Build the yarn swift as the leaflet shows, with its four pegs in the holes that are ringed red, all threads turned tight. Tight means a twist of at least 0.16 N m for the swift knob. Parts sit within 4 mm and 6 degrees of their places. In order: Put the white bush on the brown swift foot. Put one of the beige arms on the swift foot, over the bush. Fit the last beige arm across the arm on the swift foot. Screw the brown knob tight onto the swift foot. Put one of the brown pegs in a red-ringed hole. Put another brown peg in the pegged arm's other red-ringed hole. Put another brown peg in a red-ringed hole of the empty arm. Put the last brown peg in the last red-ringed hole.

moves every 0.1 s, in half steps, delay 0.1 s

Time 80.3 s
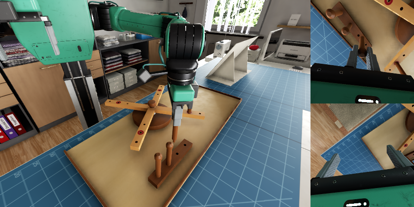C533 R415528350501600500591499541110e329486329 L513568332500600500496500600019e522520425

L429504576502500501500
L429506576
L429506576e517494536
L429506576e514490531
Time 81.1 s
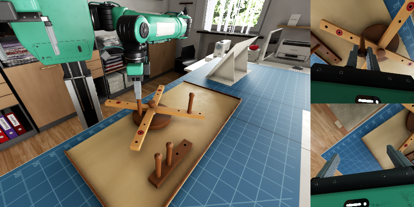C533 R415528351501600500591499541110e329486329 L482567365501600499496501600019e532521444

L430506574
L430506574
L433504571
L441504565
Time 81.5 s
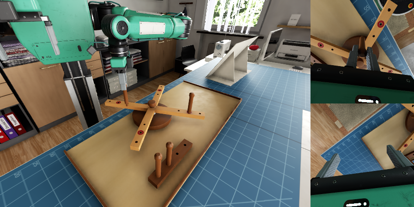C533 R415528351501600500591499541110e329486329 L466567382501600499496501600019e533522448

L459504545
L479504523
L493504509
L499504502
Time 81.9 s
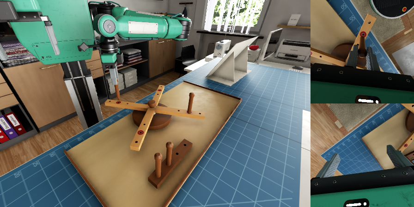C533 R415528351501600500591499541110e329486329 L456567392500600500496500600019e533523447

hold
hold
L501508496500500500496
L502512494500500500509
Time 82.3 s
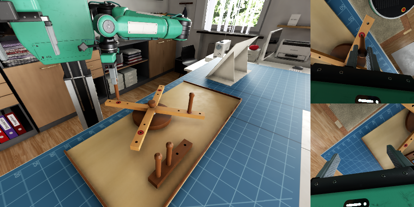C533 R415528351501600500591499541110e329486329 L455567392500600500496500600019e532523447

L503514497
L502516499
L502518499
L502516499
